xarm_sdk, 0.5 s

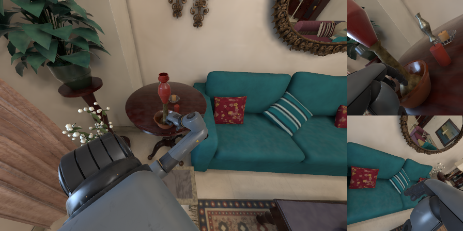R 579 13 1320, 0 0 -100, 100 0 0, 96, tips 17 -13 122, 29 106 124, 6 107 125, -18 107 121. L 425 427 822, 0 31 -95, 6 -95 -31, 45, tips 17 -5 123, 27 -89 125, 6 -44 75, -13 -40 67. Camera 105 62 1345, 49 54 -68, 74 -67 0
right.set_servo_cartesian([579.0, 13.0, 1320.5, -179.9, 0.0, 90.1])
right.set_gripper_position(850)
right.move_thumb(16.8, -12.7, 121.9)
right.move_index(29.1, 105.9, 123.5)
right.move_middle(5.6, 107.0, 124.6)
right.move_ring(-18.0, 106.8, 121.1)
left.set_servo_cartesian([424.8, 426.8, 821.7, -162.0, -0.9, 3.5])
left.set_gripper_position(402)
left.move_thumb(16.7, -4.7, 123.5)
left.move_index(27.5, -89.4, 125.0)
left.move_middle(5.6, -43.7, 74.9)
left.move_ring(-13.1, -40.3, 66.6)

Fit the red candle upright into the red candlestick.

right.set_servo_cartesian([579.0, 12.9, 1320.4, -179.9, 0.0, 90.1])
left.set_servo_cartesian([433.0, 415.5, 858.6, -162.7, -0.9, 1.5])
left.move_thumb(16.9, -4.8, 123.5)
left.move_index(27.5, -88.4, 125.0)
left.move_middle(5.6, -43.7, 75.1)
left.move_ring(-13.2, -40.5, 66.0)
